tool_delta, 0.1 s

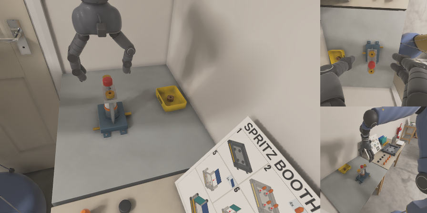R -132 311 474, 1 100 0, -96 1 -28, 100, tips 0 -62 176, 15 60 178, -15 60 178. Base. Camera 578, 6 68 73, 100 -8 0

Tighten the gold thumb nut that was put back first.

done
